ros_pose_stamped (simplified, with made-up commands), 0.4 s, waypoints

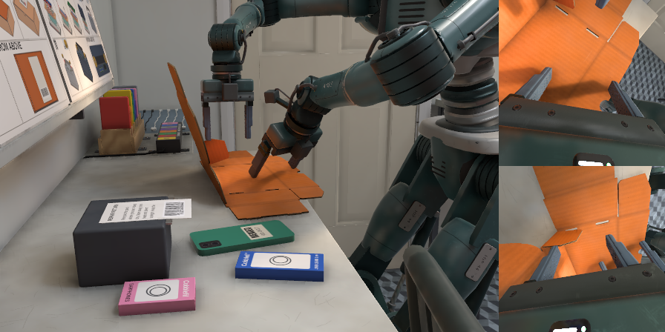R 465 -106 78, 2 7 -100, -100 -4 -2, 79. L 379 -22 18, 27 -56 -78, -90 -44 0, 99. Base. Camera 612 1005 302, -17 -95 -26, -98 18 -3
right_pose: {position: {x: 0.4653, y: -0.1065, z: 0.0780}, orientation: {x: -0.720, y: 0.693, z: 0.015, w: 0.031}}
right_gripper: {position: 0.0793}
left_pose: {position: {x: 0.3792, y: -0.0222, z: 0.0183}, orientation: {x: 0.802, y: -0.498, z: 0.278, w: 0.176}}
left_gripper: {position: 0.0987}
base: {forward: 0.0000, left: 0.0000, turn_left: 0.000}

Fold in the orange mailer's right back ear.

right_pose: {position: {x: 0.5018, y: -0.1025, z: 0.0729}, orientation: {x: -0.721, y: 0.692, z: 0.024, w: 0.022}}
right_gripper: {position: 0.0796}
left_pose: {position: {x: 0.3804, y: -0.0200, z: 0.0047}, orientation: {x: 0.811, y: -0.492, z: 0.260, w: 0.181}}
left_gripper: {position: 0.1000}
base: {forward: -0.0004, left: -0.0002, turn_left: 0.000}
